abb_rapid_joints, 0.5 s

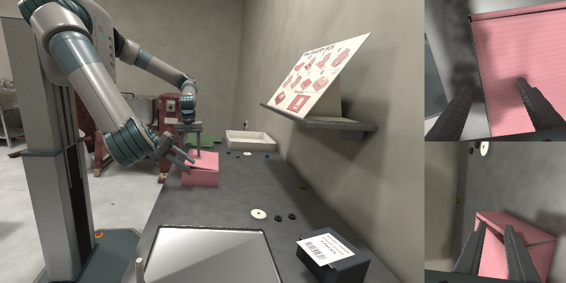R joints 38 27 -104 121 -25 -105 15, 472 -110 108, 84 -13 -53, -52 8 -85, 29. L joints 66 22 -102 110 56 -78 -5, 479 38 102, 9 -2 -100, 98 -15 9, 70. Torso joints 880. Base. Camera 452 -927 461, 13 95 -28, 99 -12 6
T_ROB_R: MoveAbsJ [37.8,27.1,-104.1,120.5,-25.2,-105.4,14.8], vmax, fine, tool0;
T_ROB_R: g_MoveTo 28.5;
T_ROB_L: MoveAbsJ [65.9,22.1,-102.2,109.6,55.8,-77.9,-4.6], vmax, fine, tool0;
T_ROB_L: g_MoveTo 70.2;
Set_torso [879.7];
Set_base [0.0,0.0,0.0];

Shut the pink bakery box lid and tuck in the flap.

T_ROB_R: MoveAbsJ [37.8,27.1,-104.0,120.3,-24.7,-105.0,14.8], vmax, fine, tool0;
T_ROB_R: g_MoveTo 29.9;
T_ROB_L: MoveAbsJ [65.3,21.5,-102.0,106.5,59.3,-77.0,-7.5], vmax, fine, tool0;
T_ROB_L: g_MoveTo 69.7;
